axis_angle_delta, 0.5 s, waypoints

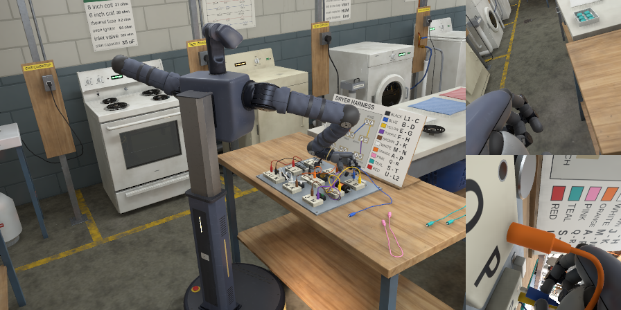R 326 -506 50, -48 -75 -46, 83 -56 5, 1, tips 19 35 106, 19 56 108, 6 45 63, -10 43 55, -22 42 51. L 320 432 271, -6 -34 -94, -99 17 0, 14, tips 17 -27 106, 17 -67 108, 6 -44 74, -10 -40 66, -22 -39 60. Base. Camera -1265 -1106 865, 72 58 -38, 60 -80 -8

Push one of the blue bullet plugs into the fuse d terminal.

right position: 0.1 0.1 -0.6; gripper: 0.0; thumb: 0.2 1.3 -0.7; index: 0.3 -1.2 -0.8; middle: 0.0 0.0 0.0; ring: 0.0 0.1 0.0; little: 0.0 0.0 0.0
left position: 0.0 0.0 0.0; gripper: 1.4; thumb: 0.0 0.0 0.0; index: 0.0 0.0 0.0; middle: 0.0 0.0 0.0; ring: 0.0 0.0 0.0; little: 0.1 0.0 0.0
base: 0.0 0.0 0.0
